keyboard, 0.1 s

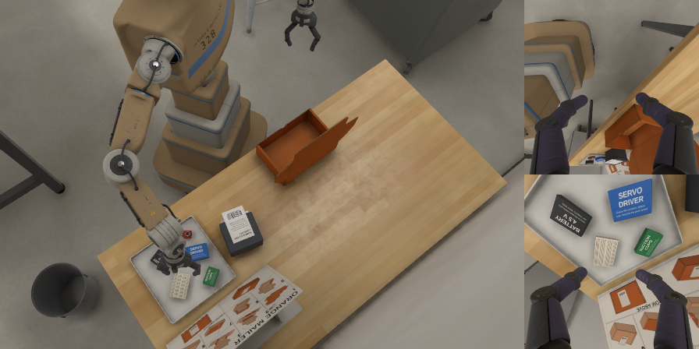R -219 1488 218, 0 98 -21, 100 -1 -3, 70, tips 0 -44 146, 0 43 147. L 183 1456 1058, 0 95 -30, 94 -10 -31, 69, tips 0 43 146, 0 -43 146. Base. Camera 1613, 2 94 35, 100 -3 0

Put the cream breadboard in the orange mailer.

R> a3 f1 s7 e2
